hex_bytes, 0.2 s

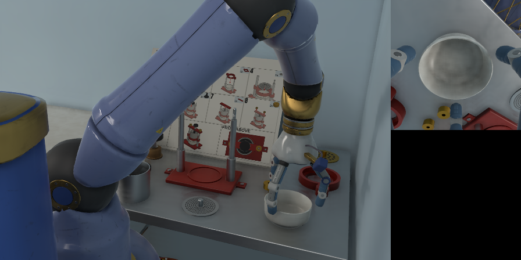R 210 450 774, 0 100 -1, -98 0 21, 108, tips 0 -62 147, 53 31 148, -53 31 148. Base. Camera 510, 1 37 93, 100 -3 0

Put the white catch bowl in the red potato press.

7FB8078BD8008008006A98008EC8086DA75A80792675A807800800800
